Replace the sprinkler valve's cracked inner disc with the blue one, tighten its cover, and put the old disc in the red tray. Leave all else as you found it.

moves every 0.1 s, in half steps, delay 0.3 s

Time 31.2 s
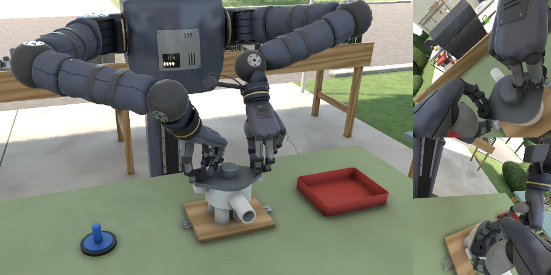C525 R499609433499600499569501572032t515523624i524570626m505569625r490542558l478541552e413552444 L531609444500600501483499598031t515476624i524431625m506431625r490457556l478458551e595538507

R500500498500564500500r500500502e480440513 L502500498500562502500l500500503
R500500500500560500500r500500502 L502500498498560502500m501499500r500500502l500500502
R500498502500558500500r500500502l500500501 L500500500498558500500e506532499
R500500502500556500500r500499501l500500501e510454509 L500500500500556500500r500500502
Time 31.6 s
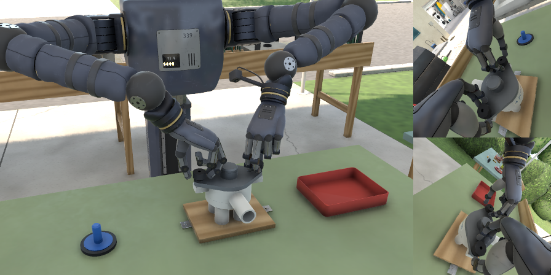C525 R499609433499600500598501517033t515523624i524571626m506570625r490541563l479539557e401544447 L531609445501600501544499590032t515477624i524430625m506430625r490459562l478460556e601536515

R500500502500556500500e502492502 L502500502500558500500r500500502l500500501
R500502500500564500500e501522494 L500500500500564500500
R500500498500570500500 L498500500500570500500
R500498498500574498500 L498500500500574500500r500501501l501501501
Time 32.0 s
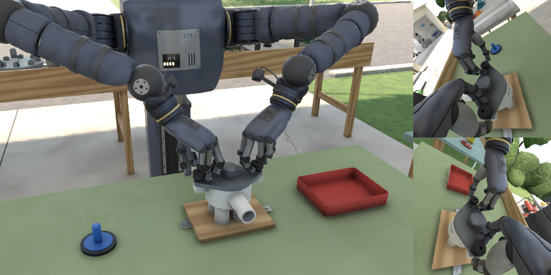C525 R499609434499600500596501474033t515523624i524571626m506570625r490541566l479539559e402531449 L531608444500600501578499563032t515477624i524430625m507429625r490459564l478460558e602541515

R502498500500588498500 L500502500500588500500
R502500500500604500500e581502485 L500502500500602500500
R502500498500610500500 L500500500500608500500
R502498500500606500500e598500492 L500500500500606500500e428504431
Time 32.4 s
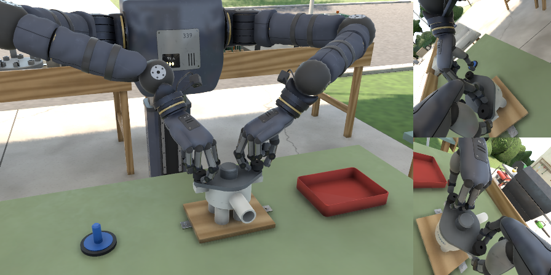C525 R498609433500600500571500430033t515523624i524571626m506570625r490540566l479539559e404534448 L531608444500600501599500516032t515477624i524430625m507429625r490459565l478460559e599549509

R500500502500590502500 L500500500500590500500
R500500502500568502500 L500498500500568498500
R500500502500538502500 L500498500500538498500
hold
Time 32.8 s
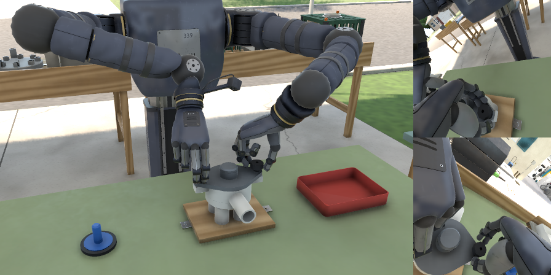C525 R499609433501600500500500400033t515523624i524571626m506570625r490540566l479539559e422535445 L531609444499600500581501441032t515477624i524430625m507429625r490460566l479461559e585554495

L500500500
hold
Rt500504500i500493499m500496500 Lt500495500i500505500m500505500
R500500500500498500500
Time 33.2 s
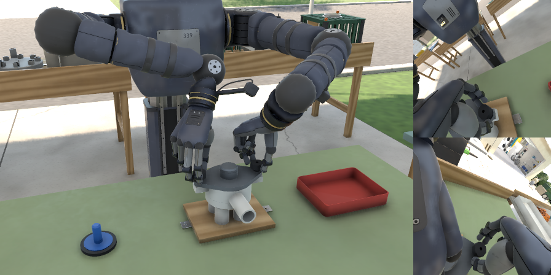C525 R499608433500600500468500405033t515523624i524571626m506570625r490540566l479539559e431537445 L531608444499600501558501419032t515477624i524430625m507429625r490460566l479461559e578554490

R500500500500496500500t500504500m500496500 L500502500500498500500i500505500m500505500
R498500500500496500500t500504500i500496500m500496500 L500500500500494500500t500501500i500505500m500505500
R498500500500494500500t500499500i500501500m500495500 L500500502500492500500i500505500m500503500
R500500500500490500500t499500500m501500500 L500500502500490500500t501492498i499503499m499503498
R500500502500482500500t500511497i499495498m500496498r500500499l500500499 L500500500500482500500t502480495i498506498m499507497r500500498l500500498e514494510
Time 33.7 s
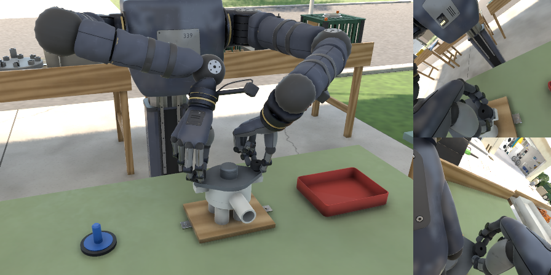C525 R499609433500600500470500405025t515525624i524565625m506567625r490540566l479539559e431536445 L531608444500600500559500419025t515474624i524434625m507434625r490460566l479461559e578554490

R500500502500456500500t501522493i498490497m500492496r500500497l500500497e466488502 L500502498500456500500t504470490i498510496m499511495r500500497
R500500500500428500500t501516496i499492498m499493497l501500497 L500500500500428500500t504471490i498512496m499512495l501500497
R498500500500408500500t501518495i499492498m499492497r500500497 L500500502500408500500i498514495m500513494r500500497e569496560
R498500500500398500500t501520494i499490497m499491496r500500497l501501498e406498509 L498500500500398500500r500500497l501499497
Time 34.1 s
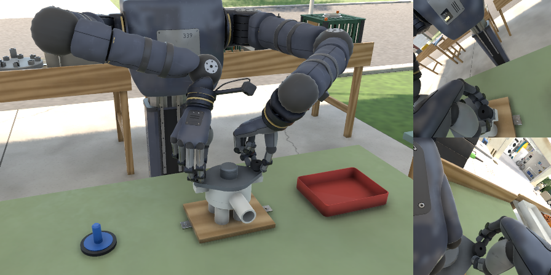C525 R499609433500600500478500403025t515526624i524565625m507565625r490540566l479539559e429536445 L531609444500600500566500425023t514474624i524436625m506435625r490460566l479461559e580553491

R498500500502394500500t501523493i498489497m500490496l501501498 L498500500500394500500
R498500500502398500500t501525491i498487496m500489495r500500497l500500498e432488517 L500500500498398500500m499513495r500500497l500500498
R498500498500416498500t501526491m500488495r500500497l500500498 L500500500498416500500i498513496r500500497l500500498
R500500498500432498500i498486496l500500498e477486510 L500500500500434500500e520456533
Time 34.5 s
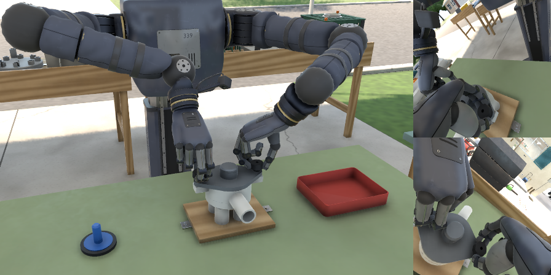C525 R499609434499600500541500409022t516528624i524565625m506565625r490540562l479539556e412535446 L531609444500600501598500480021t514472624i524437625m507436625r491460562l479461556e593552503

R500500498502440500500t501525491r500501498l500501498 L500500500500440500500
R500500498500442500500 L500500500500440500500r499499498l500499498
R500500498500442500500e485546494 L500500500500440500500e495450507
R500500498500442500500r500501499l500501499 L500500500500442500500e494466503
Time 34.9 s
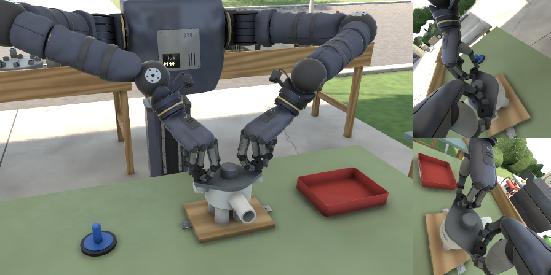C525 R499609434499600500588501453021t516528624i524564625m506565625r490540559l479540553e402532449 L531609444500600500590500544021t513472624i524437625m506436625r491460559l479460553e601545513

R500500498500442500500 L500500500502442500500m500514494r500498499l500499499e500492502
R500500500500436500500 L500500500502438500500
R500500500500430500500r499501499l500501499 L500500500500432500500
R500500500500428500500 L500500500500426500500
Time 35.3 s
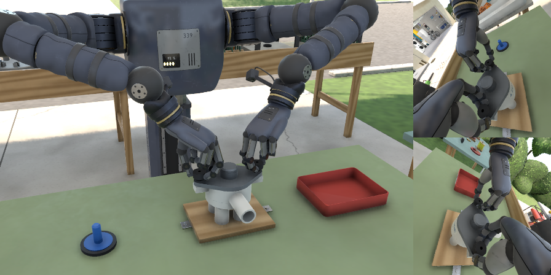C525 R499609433500600500600500495021t516528624i524564625m506564625r490541558l479541552e400539448 L531609444500600500563500578021t513472624i524437625m506435625r490460557l479459551e601536516

R500500500500416500500 L500500500500414500500
R500500500500402500500t500524492m500490496r500501499e583524484 L500500500500402500500e451498439
R500502500498394500500t499517495i498490497m500493498 L500500500502394498500
R500502500498394500500t499520494i498489497m500491497e605506495 L500500500502392498500t506473490r500499499e425500423
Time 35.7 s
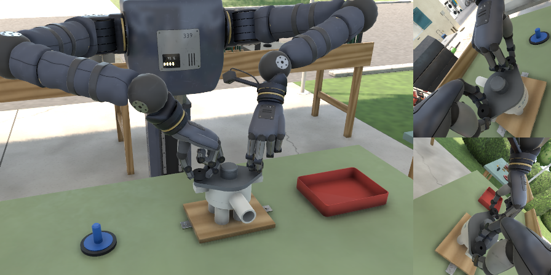C525 R499608433500600500590500544021t516528624i524565625m506564624r490542556l478542551e405550446 L531608444500600500517500599021t513472624i524437625m507435625r490458556l478458551e599537513

R500500500500406500500t499523492i498487496m500490496 L500500502502406498500
R500500500500424502500t500526490i498486495m500488495 L500500502502424498500
R500500502498454502500 L500500502502452500500
Rt501525491
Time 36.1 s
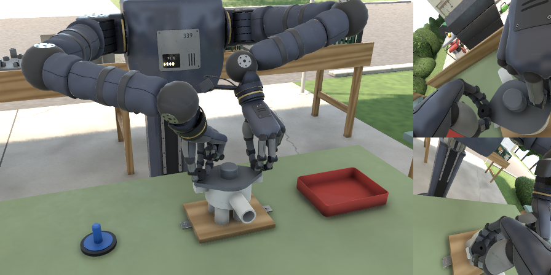C525 R499608433501600500534500594021t516528624i524565625m506565625r490543556l478542551e424554443 L531608444499600500444500583021t513472624i524437625m507435625r490458556l478458551e587537499

Rt501524492i498488496m500489496
Rt500518494i498491497m500493497r500501500
R500500500t500515496i498493498m500494498 Lt505477493i497512496m499512496
Rt500507498i499497499m500497499r500501500 Lt502490498i499505499m500505499
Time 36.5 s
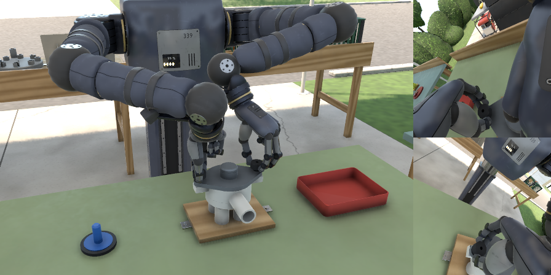C525 R499608433500600501498499600021t515528624i524564625m506564625r490543556l478542551e435554444 L531608444500600500418500557021t514472624i524437625m507436625r490457556l478458551e580539493

R500500500500504500500t500499500i501500500m500500499r500499500 L498498502500506500500t500501500i500499500m500499500
R500500500500532500500t500498500i501501500m500502500r500499500e471494497 L498500500500532500500t499502500i500498500m500498500e517486515
R500500500498564500500t500497500i500502500m500503500 L500500500500562500500t499503499i500497499m500497499
R498500500498588500500t500497500i499504500m500504500 L500500500500586500500t499503500i500497500m500496500
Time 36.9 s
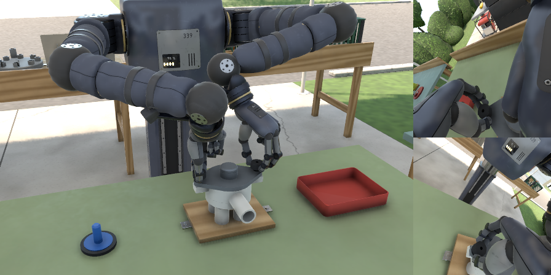C525 R499608433500600500498500600022t515527624i524565625m506565625r490543556l478542551e435554444 L531608444500600500418500557021t515472624i524436625m507435625r490457556l478458551e580539493

R500500500500602498500t500497500e399496502 L500500502500602500500t500503500i500495500m500496500r500501504l500501503e572502569
R500498500500606498500i500502500r500499502l500499501 L500498502500606502500i500497500m500498500
R500498500500604498500i500501500r500497503l501497503e407476515 L500498502500604502500t501501500i499498500r500502507l501502506e556496570
R500500502502592498500r500498506l500499504 L502500500498592502500r500501503l500501504e533482551
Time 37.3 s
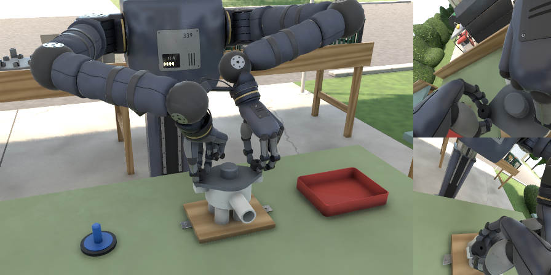C525 R499609433499600499539501592028t515524624i524567625m506568625r490542556l478542551e423554443 L531609444500600501448499586028t514475624i524433625m507432625r490457556l478458551e588537499

R500498502502576498500r500499504l501498504e454458514 L500498500498576502500l500500502
R498498500500566498500t500501500r500500503l501499506 L500498498500566502500r500500502l500500502
R500500498498564500500r500500502e480438513 L502500498500562500500
R500500500500560500500r500500502 L504498497498560500500
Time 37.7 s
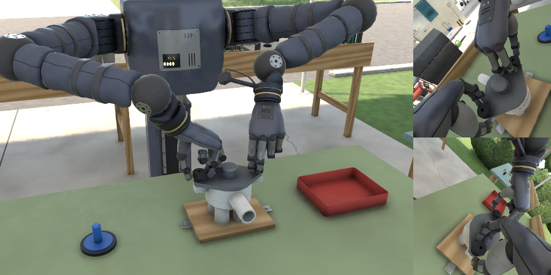C525 R499609433499600500592501539032t515523624i524570625m506570625r490540559l478540553e404549446 L531609445500600501522499597032t515477624i524429625m507430625r490459562l479460556e599536513

R500498502500558500500r500500502 L502500500498558500500r500500502l500500502e513544504
R500500502500558500500r500500502e507460507 L500500500500558500500
R500500502502560500500r500500502e502502500 L500500502500562500500r500500502
R500500500502566500500r500500502e505524493 L498500500500568502500r500501501l501500501
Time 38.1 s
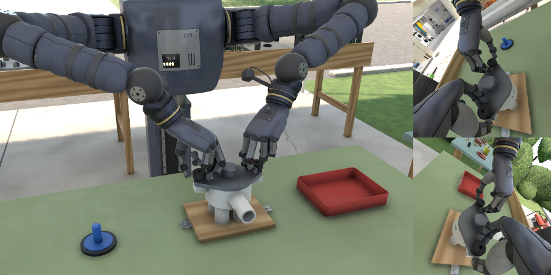C525 R499608433500600500600500492031t515523624i524570625m506570625r490540563l479539559e400536448 L531608444500600501565499576032t515477624i524429625m507430625r490459564l478460558e601535515

R500500498500572500500 L498500498500572502500
R502500498498582498500 L500500500500582500500
R502500500498598500500 L502502502500596498500
R502498500500606500500e587498486 L500500500500606500500e438518429
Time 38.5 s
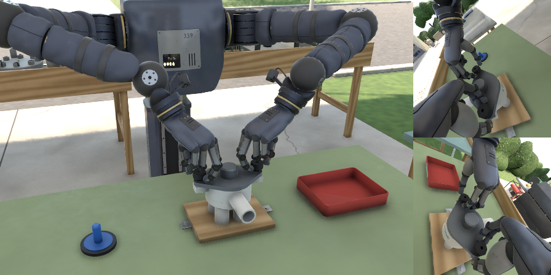C525 R499609434499600501586501448031t515524624i524570625m506570625r490540565l479539559e401534449 L531608444500600501592500539032t515477624i524429625m507430625r490459566l478460559e601546513

R502500500500610500500 L500500498500610500500
R500500498500602500500e596502494 L500500500500600500500e429502437
R500500500500584502500 L500502500500582498500
R500498502500556502500 L500498500500556498500
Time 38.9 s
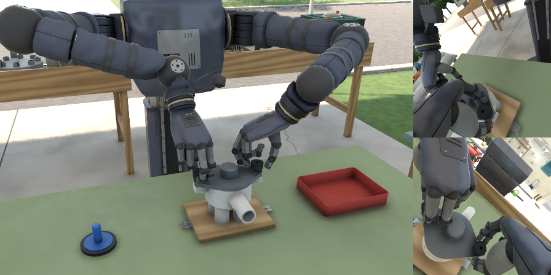C525 R499608434500600500532500405031t515524624i524570625m506570625r490540566l479539559e414536446 L531608444500600500595500470032t515477624i524429625m507430625r490460566l479461560e591552501

R501500504500524502500 L500500500500526498500
L500500500
hold
R498500500500500500500
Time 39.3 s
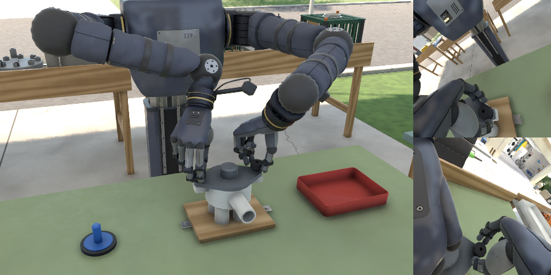C525 R499608433501600500471500404031t515523624i524570625m506570625r490540566l479539559e430537445 L531608444499600501560501420032t515477624i524429625m507430625r490460566l479461560e579553490

hold
R500500500
Rt500504500i500495500m500496500 Lt500496500i500505500m500505500
R500500500500498500500 L500500500500498500500
R500500500500496500500t500504500i500495500 L500500500500496500500i500505500
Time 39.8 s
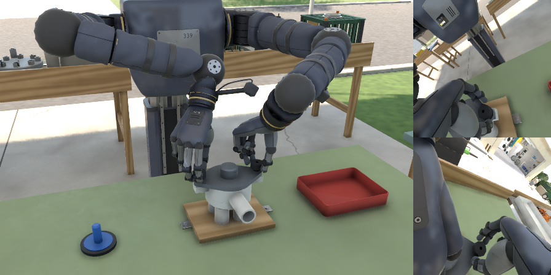C525 R499608433500600500468500405031t515523624i524570625m506570625r490540566l479539559e431537445 L531608444500600500558500419032t515477624i524429625m507430625r490460566l479461560e578553490

R500500500500496500500t500499500i500495500m500496500 L500500502500494500500t500501500i500505500m500505500
R500500500500492500500i500499500m500496500 L500500502500492500500i500505500m500505500
R500500500500488500500 L500500500500490500500i500506500m499500500
R500500500500472500500t500507499i499496499m500499499 L500500500500472500500t501489498i499504498m499503498r500500499l500500499e521496515
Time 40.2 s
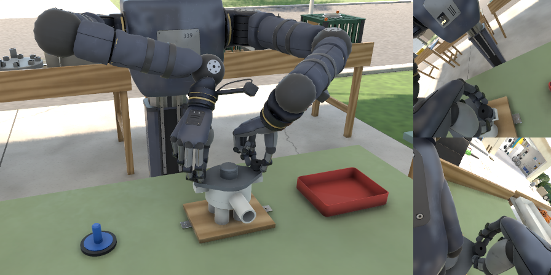C525 R499608433500600500470500405025t515526624i524565626m506566625r490540566l479539559e430537445 L531608444500600500560500420025t515475624i524434626m507434625r490460566l479461560e578553490

R500500500500444500500t501517496i499491497m500495497r500500498l500501498 L502502500500444500500t502478494i498508496m499508496r500500497l500500497
R502500502500420500500t501521494i498489497m500493497r500500497l500500497e425492502 L502500500500420500500t504470490i498512495m500513494e559496549
R500500500500404500500l501500497 L500500500500404500500t504476492i498512496m500511495r500500497
R500500500500396500500i498490497m500492497r500500497l501500497e405498512 L500500500498394500500t504474491i498514496m500512495r500500497l501500498e571486572
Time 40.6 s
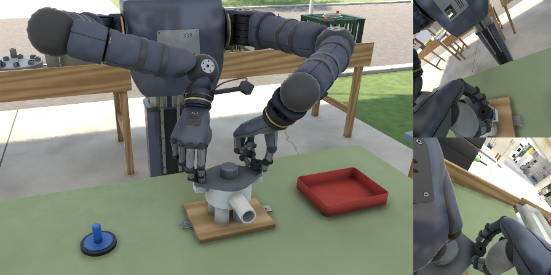C525 R499608433500600500487500401023t515526624i524564625m506564625r490540566l479539559e427537445 L531608444500600500573500431023t514475624i524437626m506436625r490460565l479461559e581553492

R498500500500394500500t502521494i498489497m500491497r500500497e420492517 L500500502498392500500l501499498
R498500500502404500500t502523492i498487496m500490496l500500498e442484518 L500500502500404502500r500500497l501499498
R498500500502422500500t503526491i498485495m500488495r500500497l500500498 L500500502500422502500r500500497l500500498e527462542
R500500500500434500500l500500498 L500500502500434500500
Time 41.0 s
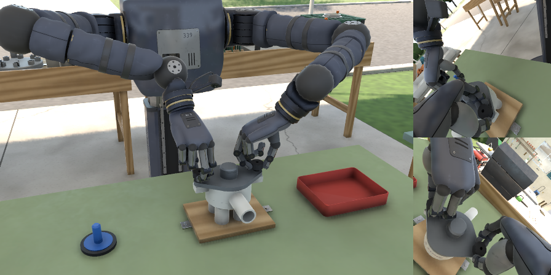C525 R499609433499600500557500418021t515528624i524564625m506564624r490540562l479539556e410536446 L531608444501600500600499498021t515472624i524436625m506436625r491460562l479460556e594551504

R500500500500440500500t502526491r500501497l500501498 L500500502500438498500m499513495r499499498l500500498e505448519
R500500500500442500500 L500500502500440498500
R500500500500440500500e489558492 L500500502500442500500
R500500498500440500500r499501499l500501499 L500500502500442500500r500499499l500499498e496478503
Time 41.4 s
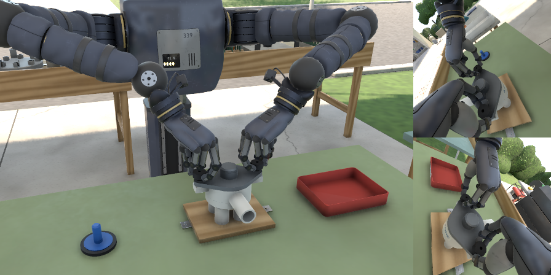C525 R499608433499600500593501463020t516528624i524564625m506564624r491540559l479539553e401533449 L531608444500600501584500554021t514472624i524437625m506436625r491460559l479460554e601544514

R498500498500438498500 L500502502500438498500
R500500500500432500500 L500500502500432498500
R500500500500428500500r500501499l500501499 L500500502500430498500r500499499l500499499
R500500500500422500500e552530485 L500500500500422498500
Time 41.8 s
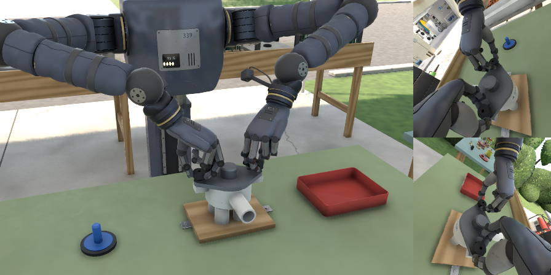C525 R499608433500600500600500507020t516528624i524564625m506563624r490541557l479541552e400542448 L531608444499600501553500585021t514472624i524436626m505436625r490459557l478459552e601535516

R500500500498408500500 L500500500500408498500
R500500500498396500500r500502499e593514487 L498502500500396498500i497515494r499499499
R500500500498392502500 L500500500500392498500e431502426
R500500500498400502500 L500500502502400498500
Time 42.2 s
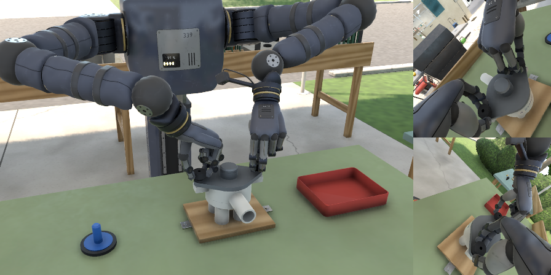C525 R499608433500600500580500560020t516528624i524564625m506564624r490542556l478542551e407551445 L531608444499600500498500600021t515472624i524436626m505436625r490458556l478458551e598535511

R500500500500416502500 L498500502502416498500e441504447
R500500500500440502500 L498500502502442498500
R500500500498472502500 L498500502500472498500
hold
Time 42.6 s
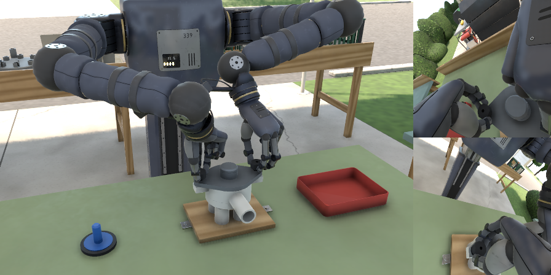C525 R499608433501600501517499599020t516528624i524563625m506563624r490543556l478542551e427554443 L531608444499600500430499571021t515472624i523436625m505437625r489457556l478458551e585536497

R498500500498498500500
hold
hold
hold
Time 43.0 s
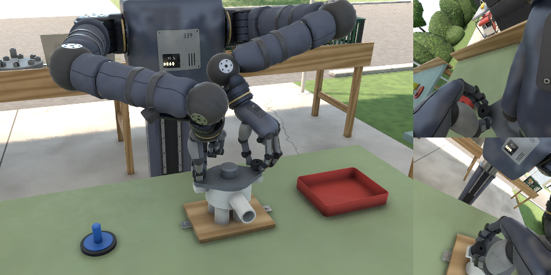C525 R499608433500600501498499600020t515528624i524563625m506563624r490543556l478542551e435554444 L531608444500600500417500556021t516472624i523436625m505437625r489457556l478458551e579537492

hold
R498500498
hold
Lt502475491i498515495
hold
